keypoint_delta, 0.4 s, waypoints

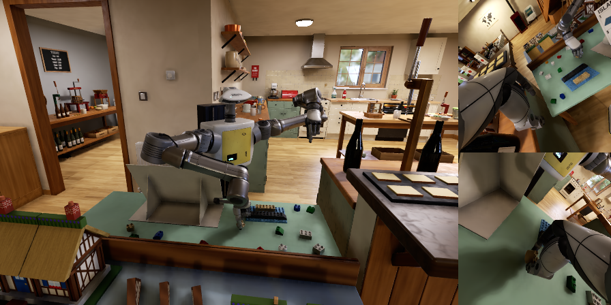R 54 606 883, 7 100 -2, 21 0 98, 15, tips 15 27 134, 17 69 136, 7 48 69, -11 45 61. L 414 297 1177, 0 100 0, 13 0 99, 34, tips 13 -16 134, 16 -85 135, 7 -47 80, -11 -44 71. Base. Camera 637, 0 30 95, 100 0 0

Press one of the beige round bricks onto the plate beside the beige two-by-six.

R437522512622459491615459462t500517496i502483495m500501499r500502499 L500500500499499495500499504t500500500i500500500m500500500r500500499 B500500500
